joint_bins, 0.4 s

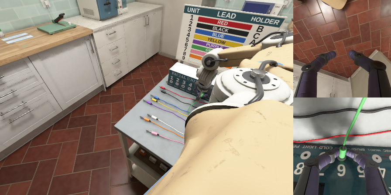R joints 86 107 -114 98 -56 -29 78, 134 -725 45, -1 -45 -89, 100 0 -1, 8, tips 0 -11 146, 0 13 146. L joints 126 42 -121 130 -71 11 114, 325 295 187, 8 5 -100, -51 86 0, 25, tips 0 21 146, 0 -20 147. Torso joints 534. Base. Head -55 44. Camera 64 -67 588, 41 -59 -69, -82 -57 0

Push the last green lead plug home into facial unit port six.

127 128 128 124 131 130 124 0 128 128 128 128 126 127 128 128 128 128 128 128 128 51 128 128 128 128 128 128 128 128 128 128 128 128
